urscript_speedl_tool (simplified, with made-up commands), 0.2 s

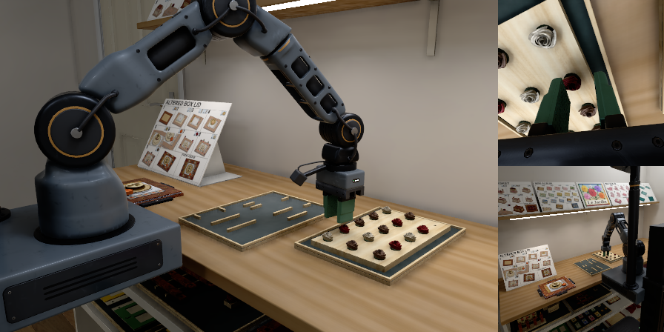R 193 304 850, 1 100 1, -51 -1 86, 30. Base. Camera 1165, 0 22 97, 100 1 0

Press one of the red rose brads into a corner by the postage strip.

speedl(in_tool([-0.029, -0.053, 0.001, -0.01, 0.06, -0.09]), a=5)
rq_move(174)
set_base([0.000, 0.000, 0.00])
